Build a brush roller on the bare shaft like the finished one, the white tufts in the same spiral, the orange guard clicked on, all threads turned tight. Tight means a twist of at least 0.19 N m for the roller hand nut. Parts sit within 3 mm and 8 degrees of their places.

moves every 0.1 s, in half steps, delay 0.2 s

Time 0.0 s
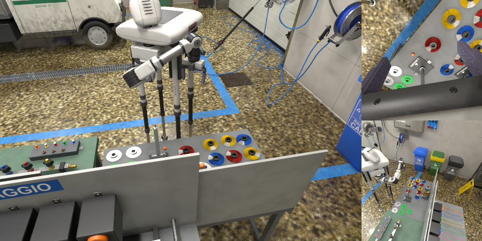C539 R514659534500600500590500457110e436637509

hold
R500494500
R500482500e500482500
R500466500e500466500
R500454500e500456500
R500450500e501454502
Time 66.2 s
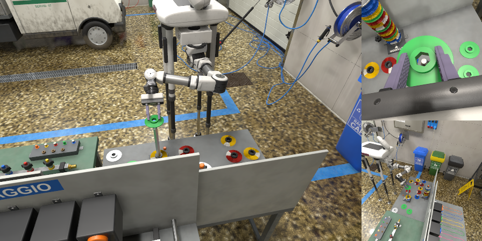C539 R461674468508562422401500490042e547652516

hold
R500504496
R500508491
R499520494
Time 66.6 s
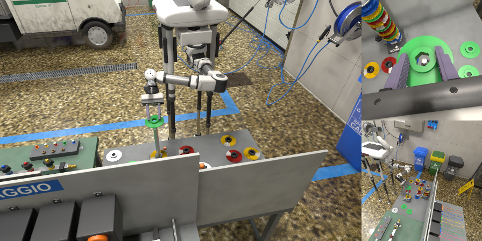C539 R462674468508562422401500489042e547652516

R499532498
R500536500
R501534502
R500528500
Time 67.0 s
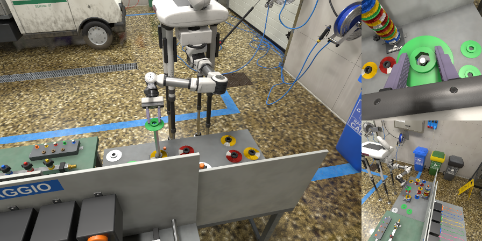C539 R461679466508562422401500490042e547654516

R500528500
R500540500
R500562500
R500586500
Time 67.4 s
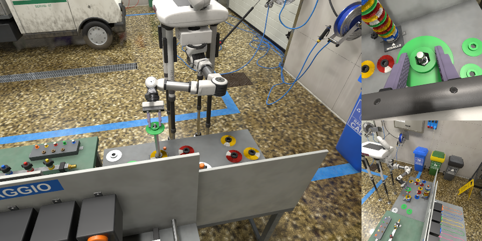C539 R462685466508561422401500489042e547657516

R500602500
R500610500
R500610500
R500610500
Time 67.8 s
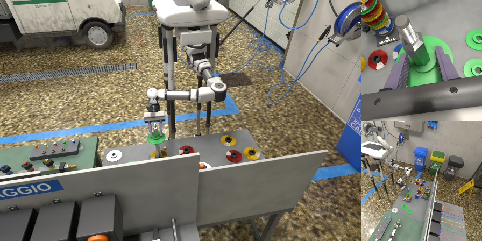C539 R462705466508562422401500489042e548666517

R500606500
R498590501
R500568500
R500542500
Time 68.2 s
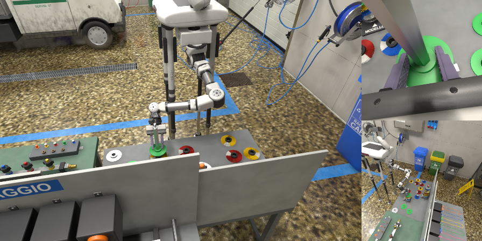C539 R462726466508562422401500490042e547678518

R500522500500502500530e498502501
hold
R500498500500500500500
hold
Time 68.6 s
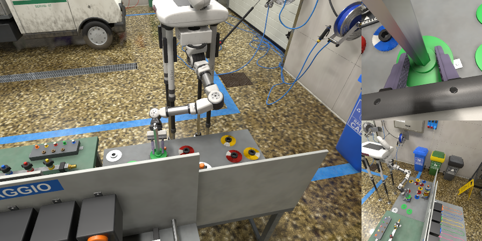C539 R462736466508561421400500490042e546682519

hold
hold
hold
hold
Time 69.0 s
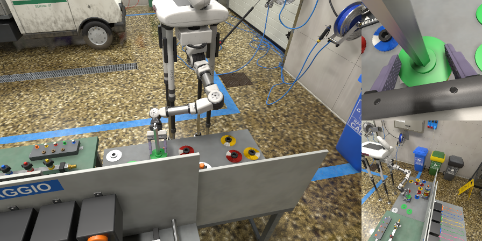C539 R462736466508561421400500490072e546681519

hold
R501494520
R505488542500498500500
R524484557500492500500
R552484559500486500500
R582488539500480500500
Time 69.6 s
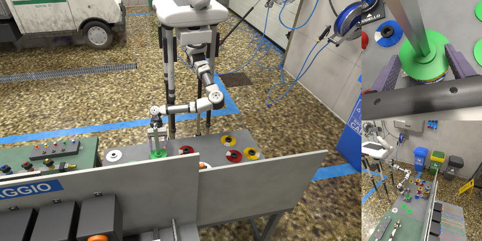C539 R463734472509561422401500489072e547682520

R606492514500474500500
R614496492500470500500
R614500478502468499500
R612504473502468499500
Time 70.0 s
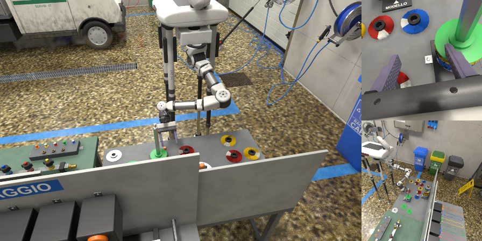C539 R481732479521561424404499473072e557682524

R610504469500468500500
R610504465499466498500
R609506463499466498500
R607508464500464500500
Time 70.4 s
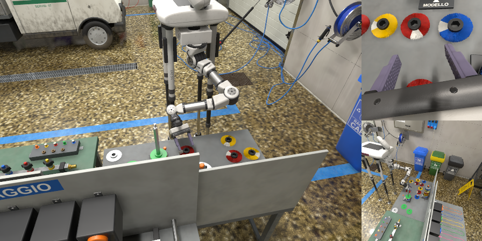C539 R505733473538562431413500451072e570682531

R607508464500464500500
R605508463500462500500
R600508463500462500500
R596508468500462500500e504498503
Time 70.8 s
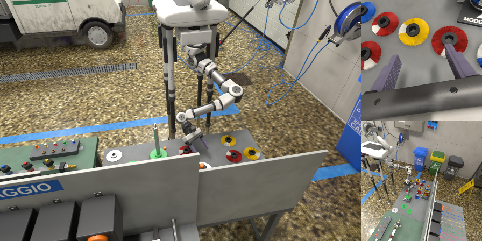C539 R529734465555562444429500430072e577683536

R592508470500462500500
R587510472500462500500
R581512475499462498500
R574512478499462498500
